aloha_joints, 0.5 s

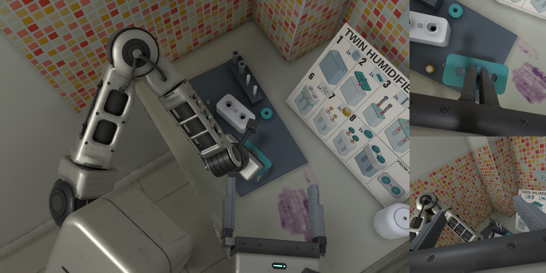R joints 80 12 -33 122 -118 71 41, 363 80 545, 40 91 -10, 89 -41 -17, 110. L joints -53 139 31 127 -120 55 113, 431 251 126, 44 18 -88, 37 -93 -1, 7. Torso joints 470. Base. Camera 258 -7 1108, 8 34 -94, 93 -36 -5
[-0.924, 2.419, 0.535, 2.220, -2.095, 0.962, 1.969, 0.06, 1.391, 0.210, -0.576, 2.123, -2.064, 1.247, 0.708, 1.00, 0.470, 0.000, 0.000, 0.000]

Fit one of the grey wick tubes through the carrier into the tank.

[-0.903, 2.412, 0.533, 2.227, -2.077, 0.964, 1.953, 0.31, 1.391, 0.210, -0.577, 2.123, -2.064, 1.247, 0.709, 1.00, 0.470, 0.000, 0.000, 0.000]
